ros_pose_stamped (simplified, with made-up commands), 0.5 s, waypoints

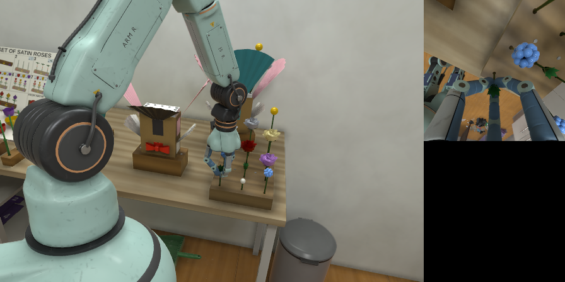R 190 -373 48, 0 0 -100, -49 -87 0, 0, tips 0 -9 144, 7 4 143, -5 3 143. Base. Camera -524 -73 570, 83 -31 -47, -31 -95 7
pose: {position: {x: 0.1903, y: -0.3735, z: 0.0476}, orientation: {x: -0.967, y: 0.253, z: 0.002, w: 0.000}}
gripper: {position: 0.0000}
thumb: {thumb_x: 0.0000, thumb_y: -0.0093, thumb_z: 0.1438}
index: {index_x: 0.0070, index_y: 0.0043, index_z: 0.1433}
middle: {middle_x: -0.0055, middle_y: 0.0030, middle_z: 0.1429}
base: {forward: 0.0000, left: 0.0000, turn_left: 0.000}

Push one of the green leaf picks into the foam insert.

pose: {position: {x: 0.1686, y: -0.3813, z: 0.2408}, orientation: {x: -0.967, y: 0.253, z: -0.012, w: 0.012}}
thumb: {thumb_x: 0.0000, thumb_y: -0.0034, thumb_z: 0.1409}
index: {index_x: 0.0002, index_y: -0.0002, index_z: 0.1394}
middle: {middle_x: 0.0010, middle_y: -0.0005, middle_z: 0.1386}
